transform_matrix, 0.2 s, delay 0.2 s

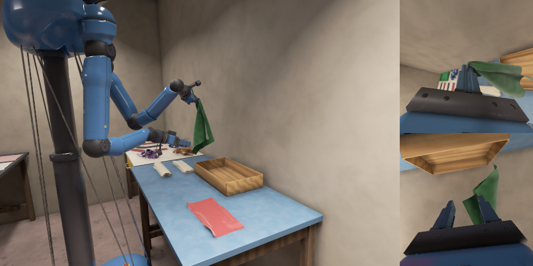R 470 -15 274, 93 13 -34, -14 99 0, 55. L 578 78 505, 69 62 -37, 3 -54 -84, 2. Base. Camera 92 -1197 541, 36 92 -17, 93 -37 -4
right matrix: -0.336 -0.137 0.932 0.470 -0.042 0.990 0.131 -0.015 -0.941 0.004 -0.338 0.274; gripper: 0.055
left matrix: 0.720 0.031 0.693 0.578 -0.571 -0.541 0.617 0.078 0.394 -0.841 -0.372 0.505; gripper: 0.002
base: 0.000 0.000 0.000

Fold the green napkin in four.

right matrix: -0.312 -0.211 0.926 0.479 -0.094 0.977 0.190 -0.019 -0.945 -0.028 -0.325 0.276
left matrix: 0.720 0.031 0.694 0.578 -0.571 -0.541 0.617 0.078 0.395 -0.840 -0.372 0.505; gripper: 0.003
